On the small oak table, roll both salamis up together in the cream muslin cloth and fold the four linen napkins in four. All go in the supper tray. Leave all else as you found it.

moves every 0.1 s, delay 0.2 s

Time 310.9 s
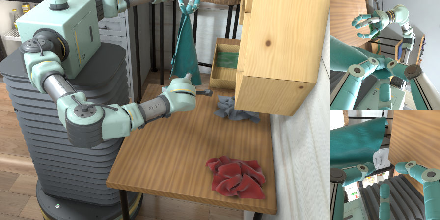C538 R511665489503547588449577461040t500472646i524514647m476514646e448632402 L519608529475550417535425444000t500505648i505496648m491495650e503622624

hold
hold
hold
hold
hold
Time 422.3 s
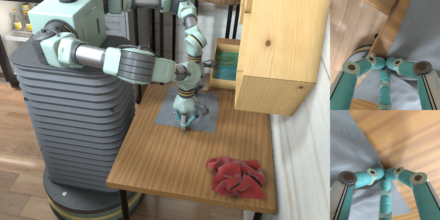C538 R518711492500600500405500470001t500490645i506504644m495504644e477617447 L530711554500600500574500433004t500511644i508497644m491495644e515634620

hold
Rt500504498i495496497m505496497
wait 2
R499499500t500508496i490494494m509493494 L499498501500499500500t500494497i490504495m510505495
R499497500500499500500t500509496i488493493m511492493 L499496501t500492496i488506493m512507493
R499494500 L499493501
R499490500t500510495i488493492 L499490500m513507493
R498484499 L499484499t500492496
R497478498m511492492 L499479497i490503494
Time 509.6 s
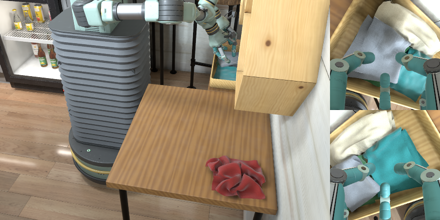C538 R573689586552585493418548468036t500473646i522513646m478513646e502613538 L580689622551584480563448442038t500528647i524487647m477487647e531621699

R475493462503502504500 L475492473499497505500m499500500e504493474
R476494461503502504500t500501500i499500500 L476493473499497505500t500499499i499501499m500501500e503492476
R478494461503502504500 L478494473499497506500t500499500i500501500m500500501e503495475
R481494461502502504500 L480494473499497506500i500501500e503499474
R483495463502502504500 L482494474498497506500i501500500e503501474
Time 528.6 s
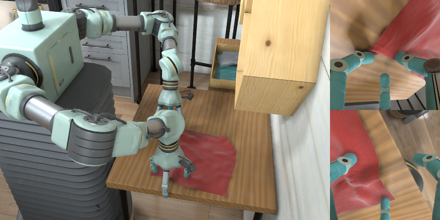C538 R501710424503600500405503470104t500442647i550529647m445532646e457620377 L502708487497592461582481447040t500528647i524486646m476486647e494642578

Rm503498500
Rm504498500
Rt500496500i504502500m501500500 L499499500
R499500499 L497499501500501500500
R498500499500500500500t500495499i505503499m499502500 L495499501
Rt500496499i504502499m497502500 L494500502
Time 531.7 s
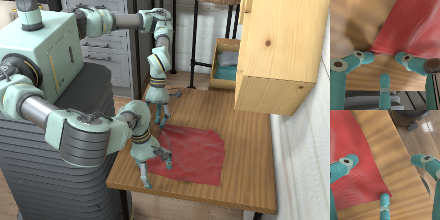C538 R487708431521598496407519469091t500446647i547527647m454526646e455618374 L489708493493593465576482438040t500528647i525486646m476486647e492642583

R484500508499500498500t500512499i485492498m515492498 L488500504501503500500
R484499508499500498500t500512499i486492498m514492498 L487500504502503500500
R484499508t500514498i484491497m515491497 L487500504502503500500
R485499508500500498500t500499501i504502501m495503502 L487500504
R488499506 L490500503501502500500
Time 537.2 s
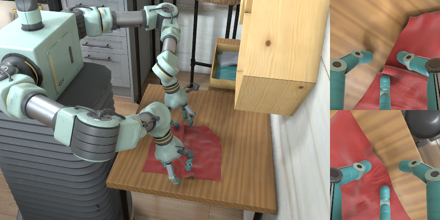C538 R509708430532595495411528465053t500466647i530517647m470517647e459620379 L517709497530595494572474436046t500531647i527484647m473484646e499631567

R503501497500500503500t500494500i505503500m487508500 L500502500501500506500
R503500497501500503500t500496500 L500502500501500507500
R503500497501500504500t500494500i506503500m486509500 L500502500501500507500
R503501497501500504500i504502500 L500502499502500507500
R502502498500501506500 L500502499502500506500
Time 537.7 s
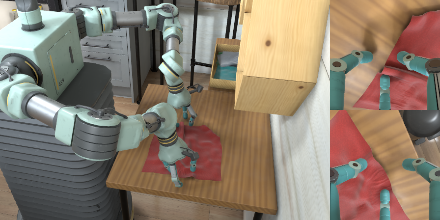C538 R511708428527596495409524465068t500459647i535520647m463521646e460619379 L517709497521598496574481436045t500531647i527484647m473485647e500631566

R501504499500501508500m494505501 L500502499502500506500
R500505499501500510500m496503501 L500502500501500506500m496498501
R500505500501500510500m497502502 L500502500501500507500
R500505500501500510500m499502502 L500502500501500507500
R500505500501500511500m500502502 L499502500501500507500m496498501
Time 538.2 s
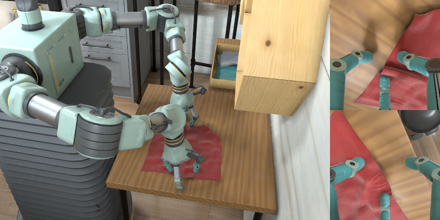C538 R512709427518598497407516466079t500455647i539522647m455526646e461620381 L518710497512599498576490436045t500531647i527484647m474485647e500631564

R500506499501500511500m500501501 L499502500501500507500
R500506500501500510500t500502500i499499500m502500501 L499502500501500506500t500499499i498502499m499500500
R499505501501500507500m504499500 L499502499501500504500t500499500i499501500
Rt500504500i496498500m504498500 L499501499t500498500i498501500m502501500
R499502501m504498500 Lt500496499i494503498m506503499
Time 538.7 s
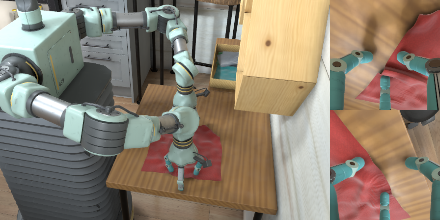C538 R513710427503600500406503466078t500455647i539522647m456524647e463621384 L518710497502600499577498436045t500530647i526484647m473485647e500631563

R499502502t500505500i495498500m508496500 Lt500490497i487507495m512507496
Rm505498500 L499500499t500487495i483510492m517510493
R499502502t500505500i495497500m507496500 Lt500488496i486508494m514508494
R499502502i495497500m504497500 L499499499t500492497m510505496
Rt500505500m504497500 L498499499t500498501i499501501m502501501
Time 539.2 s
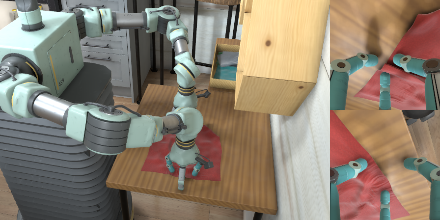C538 R513710428499600500406500467068t500460647i536521647m462522647e464622386 L518711497500600500577500436023t500521644i515491643m483491643e501632562

R499502503i495497500m504497500 Lt500509505i512493507m489493507
Rt500505500i495497500m504497500 L499499498i511494507m490494507
Rm504497500 Lt500506503i509495505m491495504
R498502502t500505500i495497500m504497500e503499505 L499499499m497499502
R499502502i495497500m504497500e503499505 Lt500496499i495503498m504503498
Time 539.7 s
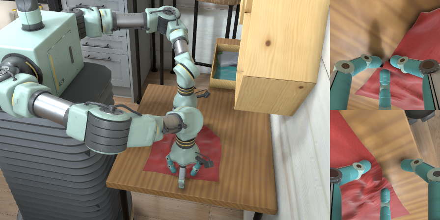C538 R513710429500600500406500467057t500466647i531518647m467520646e465622386 L518711496500600500577500436021t500520645i516491645m485491645e501632562

Rm504497500e503500505 L498500499t500492497i489507495m511507495
R499502502m504497500 Lt500488495i484509492m515509492
Rm504498500 Lt500492497i489506495m510506495
Rt500502500i497498499m502498500 Lt500498500i497501500m502501500
Rt500508498i490494497m508495498 Lt500501502i501499502m500499502
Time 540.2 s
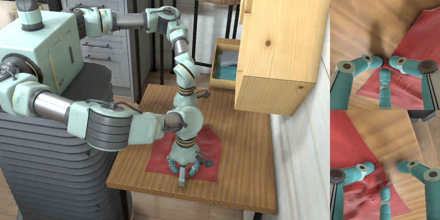C538 R513710429500600500406500467046t500471646i526516647m472517646e465621387 L518711496500600500577500436007t500515643i509495642m491495642e501632561

Rt500512496i485491494m513492495 Lt500502502i502498502m499498502
Rt500509497i489493496m510494496 Lt500502502i502498502m498498502
Rt500504499i496497499m504497499 Li502498502
R498499500t500499502i501501502m498501502 Lt500502501i502498502m498499502
R498499499i503502503m496502503 L499499500m498499502
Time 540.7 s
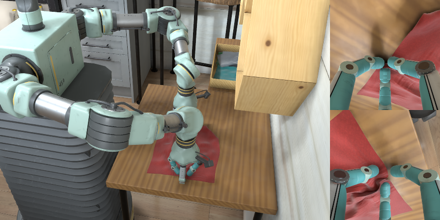C538 R513711430500600500406500467021t500481643i514508642m483510643e465621387 L518711496500600500577500436007t500514645i510495644m491495643e501632561

R498500499t500498502i503502502
Lt500501501i501500500
Ri502501501m498501501
Lt500501501i501500500m498499501
Rm498502501
Ri501501501m497502501
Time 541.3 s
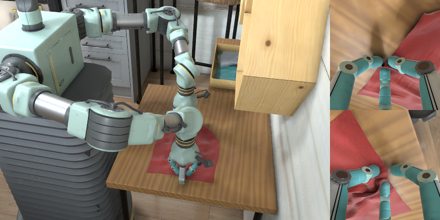C538 R513711429500600500406500466025t500481645i517510645m480511645e465621387 L518711496500600500577500436011t500515646i512493646m490494645e501632561

R498501500t500498501i502501501 L499500499
Rt500495501i504502501 Lt500503501i502498501m496498502
R499501501m499501501 Li503498501m495497502
R499501501t500495501 L499500499i503498501
R499501502t500498501i501501501m498501501 L499500499t500501501i501500501
R499501502t500502500i496498499m502498500 L499500499t500501501
Rt500506499i491495497m506496498 L499500499t500499500i498501499m501501500
R499501503t500506498m507496497 Lt500495498i493504497m507504497
R499501502i493496497 L499500498t500493497i490506495m510506495
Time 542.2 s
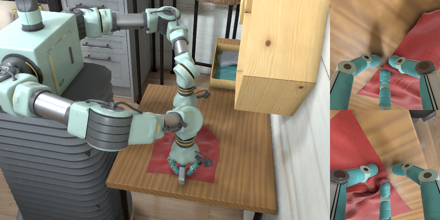C538 R513711430500600500406500467028t500478645i519511646m480512645e465621387 L518711495500600500577500436016t500516646i514491647m486492646e501632561

R499500502t500503499i496498498m504497498
R499500502m503498500 L498499499t500496498
L498499499m506503498
R499499502t500501500i499499500 Lt500497499i496502498
R499499502t500501501 L499499499
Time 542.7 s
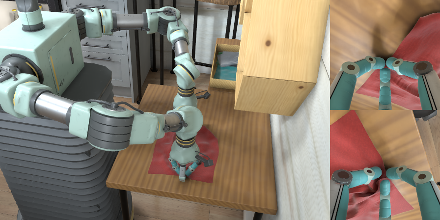C538 R513711431500600500406500467011t500485643i509505642m488507642e466621388 L518711495500600500577500436004t500511644i508496644m492496644e501632560

R499499502i498499500m501499499 L499499499t500497499i495501498
R499499502t500502500m502499499 L499499499t500496499i495501498
R499500502i498499500 Lm506503497
R499500502m502499500 L499499499
Rt500501500i498499500 Li494502498m506504497
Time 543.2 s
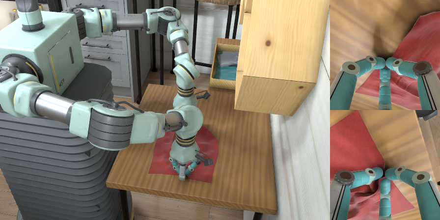C538 R513711431500600500406500467007t500488643i508504642m489506642e466621388 L517711494500600500576500436002t500510644i508497644m492496645e501632560

R499499501 Lt500496498
Rt500501501m502499500
Li494502497m507504496
Rt500501500i498499499
Rt500502500m502498499
Ri497498499m503498499
hold
R499500500
Rt500503500i497498499
Rt500504498i495497497m505497497 Lt500494498i492503496m509505495
R499499500500499500500t500508497i491494495m509494495 L499498500t500491496i489505493m513507492
R499497500t500508496i490493494m510493494 L499496500500499500500i488506493m514508492
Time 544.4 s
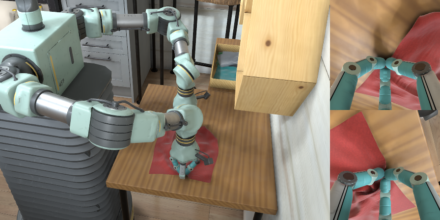C538 R513711432500600500406500467002t500490644i506504643m491506643e466621389 L517711494500600500577500436002t500510645i507497644m492496645e501632560

R499494500500498500500 L499493500t500491495m514508491
R499491500500498500500t500509496i490493494 L499490500500498500500
R498486500 L499486500i487505493
R497482500500499500500m509494495 L499482500500498500500
R496477499i490493493 L499477500
R496474499t500510495 L499475501
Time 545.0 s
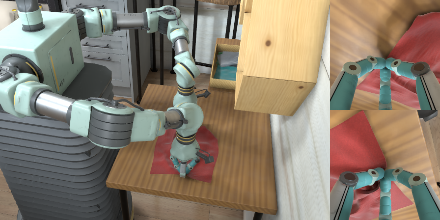C538 R513709432500600500407500464000t500491645i505504643m493505643e466620389 L517709494500600500578500437001t500509645i507498644m492496645e501630560

R496479500 L499480501
R497488500
hold
hold
hold
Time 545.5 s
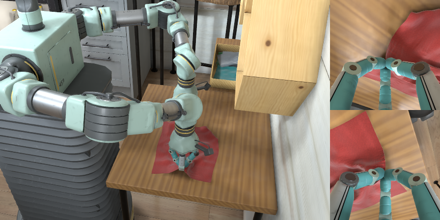C538 R512701432500600500407500464000t500491645i505504644m493505643e464614387 L517701494500600500578500438001t500509645i507498644m492496645e501625561

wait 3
R499498501
hold
hold
R497488500 L499488500500501500500
R495478499500501500500 L499478500
R493469499 L500469500500502500500
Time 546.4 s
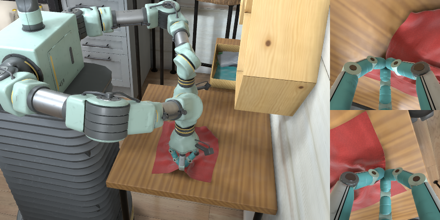C538 R512701432500600500407500464000t500491645i505504644m493505643e464614387 L517701494500600500578500438001t500509645i507498644m492496645e501625561

R492468499500502500500 L499468500
R492469500 L499469500500502500500
R492470500499502499500 L500471499501502499500
R491471500499502499500 L500471499501502499500
R490471500498503498500 L500471498501503498500
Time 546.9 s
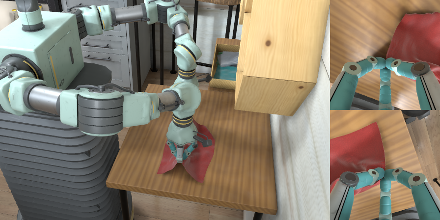C538 R510692432500600500406500465000t500491645i505504644m493505643e462608386 L518692494500600500577500436001t500509645i507498644m492496645e500619561

R489472500498503498500 L500472498501503497500
R489474500497504498500 L500474497501504497500
R488478500497504498500 L501478497502504497500
R487483500497505498500 L502483496502505497500
R486488499498506498500 L502488495501506497500
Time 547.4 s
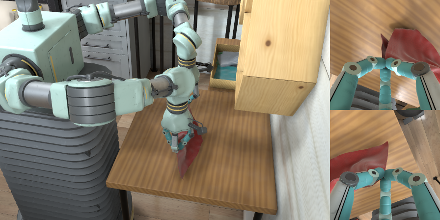C538 R507680431502600498405501469000t500491645i505504644m493505643e458600384 L518680493503600501574498433001t500509645i507498644m492496645e499611560

R484492499498508497500 L503492494501508496500
R482494498498510497500 L504494491500510496500
R479495498497512497500 L505495489501512496500
R477495497497514498500 L505495486500514496500
R475496497497515498500 L506496484500515495500
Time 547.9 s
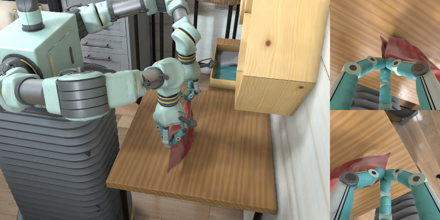C538 R501675431505600494403504478000t500491645i505504644m493505643e455595382 L520675491508600502568496426001t500509645i507498644m492496645e499607558

R474496497497517497500 L506496482500517495500
R474496497496517497500 L507497480500517495500
R473497497496518497500 L506496478500518495500
R473498498496518498500 L506497476499518495500
R474498498496518498500 L506497474498518495500
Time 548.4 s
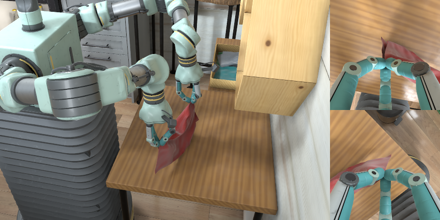C538 R492674430507599488400507499000t500491645i505504644m493505643e452593380 L522674484514599500550493414000t500509645i507498644m492496645e500605552

R475497499496518498500 L505498473498518495500m514507491
R476498499496518498500 L504498473498518496500
R477498499496517499500 L503498473498517496500
R478499498495517499500 L502498472498517496500i488506493
R480499498495516499500 L502499471498516496500
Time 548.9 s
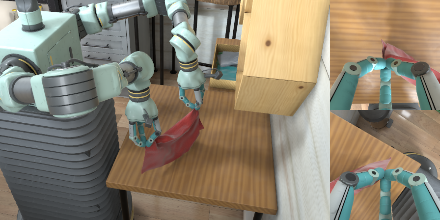C538 R483673429507598481403511521000t500491645i505504644m493505643e451591380 L525673475519598495529489405000t500509645i507497644m492497645e500605545

R480499498495516499500 L501499469497517496500
R481499498496516499500 L500499468497517496500
R481499497496517500500 L499499466497517496500
R483499496496516500500 L499499466497516496500
R487499497497512500500 L499498475498511497500
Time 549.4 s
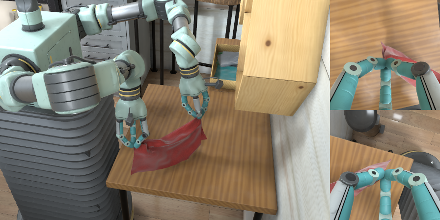C538 R473673428503596473412515545000t500491645i505504644m493505643e451590381 L526673461522596486502485401000t500509645i506497644m492497645e501607538

hold
Lt500491495
L499499501
hold
hold
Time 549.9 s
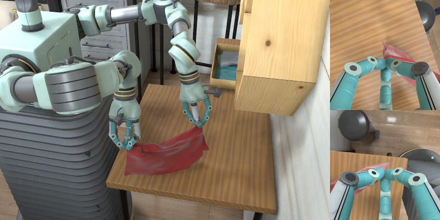C538 R469673426499595470420517557000t500491645i505504644m493505643e452590382 L526673451523595480487483402000t500509645i506497644m492497645e500608532

hold
hold
hold
L499499502
hold
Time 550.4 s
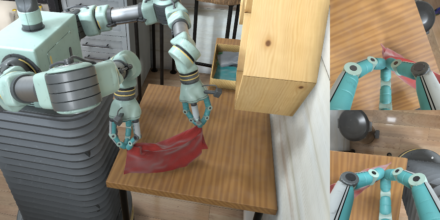C538 R469673426499595470420517557000t500491645i505504644m493505643e452590382 L526673451523595480487483402000t500509645i506497644m492497645e500608532

hold
hold
hold
hold
hold
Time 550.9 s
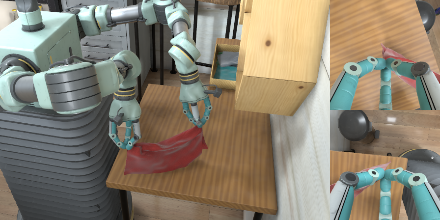C538 R469673426499595470420517557000t500491645i505504644m493505643e452590382 L526673452523595480487483402000t500509645i506497644m492497645e500608532

hold
hold
hold
hold
hold
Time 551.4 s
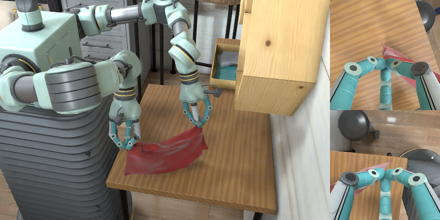C538 R469673426499595470420517557000t500491645i505504644m493505643e452590382 L526673452523595480487483402000t500509645i506497644m492497645e500608532

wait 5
R498497509501501500500 L500497506500502501500
R498496517503503501500 L500495511501503501500
R497494524504504501500 L501494516501504501500
R497494527505505502500 L501494518501504501500
R497494527505505501500 L501495519502505501500
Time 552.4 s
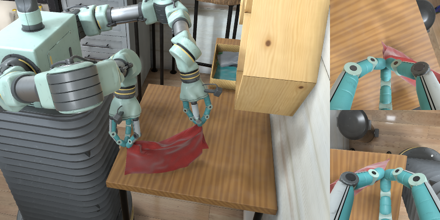C538 R469673428498596471420516558000t500491645i505504644m493505643e453590383 L526673453522595480486483402000t500509645i506497644m492497645e500608533

R498495528506505502500 L501495519502505501500
R498496528506505502500e511503512 L501495519502505501500
R498496528506505502500e511503513 L501495519502504501500
R498496529505505501500i489493493e512504515 L501495520502504501500
R498496530506505501500 L501496521502504501500
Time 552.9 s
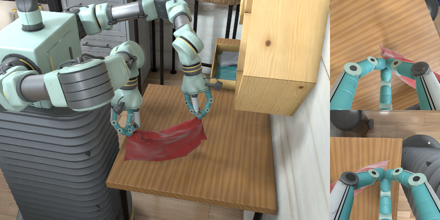C538 R468671440494598479424509565000t500491645i505504644m493505643e457592387 L527671461520596481479485403000t500509645i506497644m492497645e500606540

R498497530506505501500m510493494 L501497522502504501500
R498497530506505502500 L501498522502504501500
R498498530506504502500 L501498522502504501500
R498499531506504502500 L501498522502504501500
R499499532506505501500 L501498523502504500500
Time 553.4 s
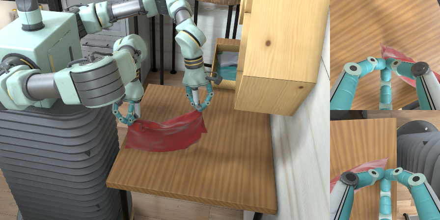C538 R468670453490599488429502571000t500491645i505504644m494505643e462594393 L528670469517597483474488404000t500509645i506497644m492497645e500605546

R499499532506505501500 L501499524503505500500
R499499533506505501500 L501499524503505500500
R499499533506505501500 L501499524503504501500
R499499534507504501500 L501499525503504501500
R499499534507505501500 L501499526503504501500
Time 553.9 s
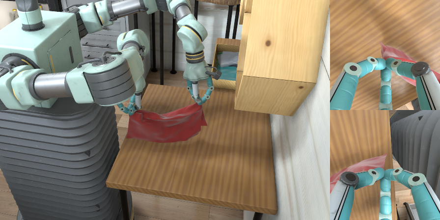C538 R468670465488599495433496575000t500491645i505504644m494505643e467598399 L529670478516598485468491406000t500509645i506497644m492497645e499604554

R499499534507504501500 L501499526503504500500
R499499535507505501500 L501499527503504500500
R500500536507504501500 L501499527503504500500
R500500536507505501500 L501499528503504501500
R500500536507505501500 L501499528503504501500
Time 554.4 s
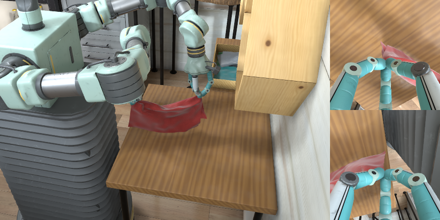C538 R468670480487599506439487578000t500491645i505504644m494505643e471602407 L530670490514598488463494407000t500509645i506497644m492497645e498603561

R500500537507505501500 L501500528503504500500
R500500537507505501500 L501500529503504500500
R500500536507504500500 L501500528503504500500
R500500526505503500500 L501499520
hold
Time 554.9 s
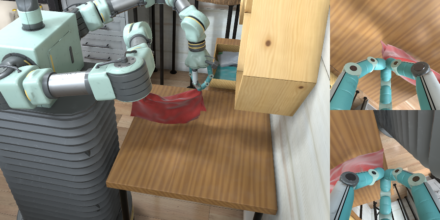C538 R469671496486598517445478581000t500491645i505504644m494505643e475607416 L531671502513599491457498410000t500509645i506497644m492497645e495603569

L499498502
hold
hold
hold
hold
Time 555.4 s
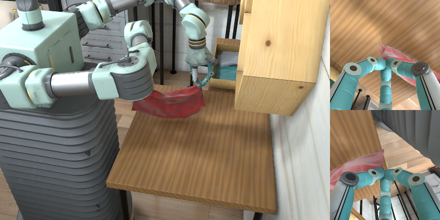C538 R469671501487597520446476581000t500491645i505504644m494505643e476609420 L532671505513599492456499410000t500509645i506497644m492497645e494602573

R498499499 L498499499
L498498498
hold
L499498498
hold
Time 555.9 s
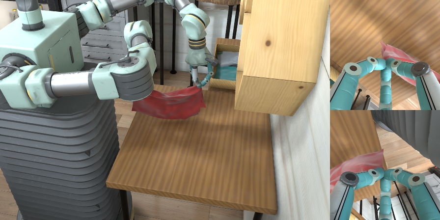C538 R469671501486597520446476581000t500491645i505504644m494505643e476610420 L532671505513599492456499410000t500509645i506497644m492497645e494602573

R499499499
hold
hold
hold
hold
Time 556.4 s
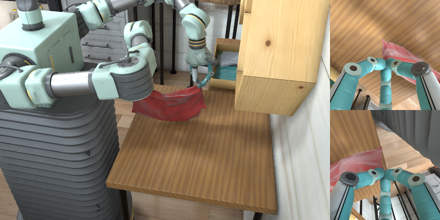C538 R469671501486597520446476581000t500491645i505504644m494505643e476610419 L532671505513599492456499410000t500509645i506497644m492497645e494602573

hold
hold
hold
hold
hold
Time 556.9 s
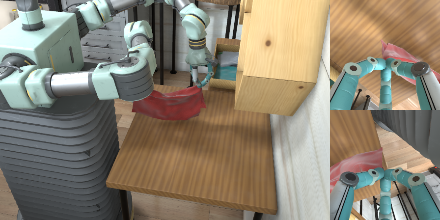C538 R469671501486597520446476581000t500491645i505504644m494505643e476610419 L532671505513599492456499410000t500509645i506497644m492497645e494602573

hold
hold
hold
R499503496501500500500 L499503496
R498508493502501500500 L499508492500501500500
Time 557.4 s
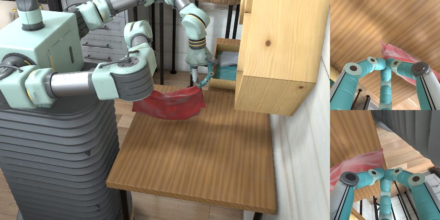C538 R469671501486597520446476581000t500491645i505504644m494505643e476610419 L532671505513599492456499410000t500509645i506497644m492497645e494602573

R499512490504501500500 L499512489
R499513489504501500500 L499513487
R499512489504501500500 L499511487
R499511488504501500500 L499511486500501500500
R499509487504501500500 L499509485
